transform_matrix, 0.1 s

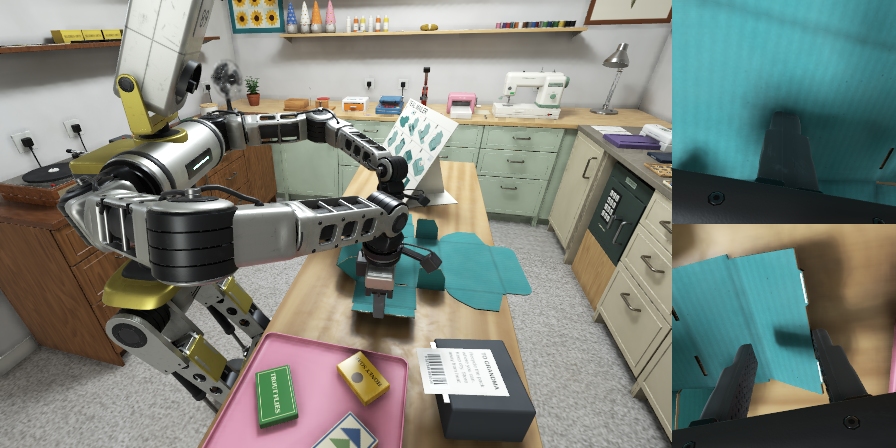R 498 -167 51, 1 12 -99, -10 -99 -12, 46. L 523 61 15, -1 -21 -98, -10 -97 21, 0. Base. Camera 465 -660 514, -9 86 -51, 100 9 -2
right matrix: 0.994 -0.104 0.013 0.498 -0.105 -0.987 0.120 -0.167 0.000 -0.120 -0.993 0.051; gripper: 0.046
left matrix: 0.995 -0.100 -0.014 0.523 -0.101 -0.973 -0.206 0.061 0.007 0.206 -0.978 0.015; gripper: 0.000
base: 0.000 0.000 0.000

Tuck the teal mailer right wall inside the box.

right matrix: 0.995 -0.099 0.014 0.501 -0.100 -0.984 0.147 -0.157 -0.001 -0.148 -0.989 0.055; gripper: 0.044
left matrix: 0.995 -0.099 -0.022 0.523 -0.102 -0.973 -0.206 0.060 -0.001 0.207 -0.978 -0.004
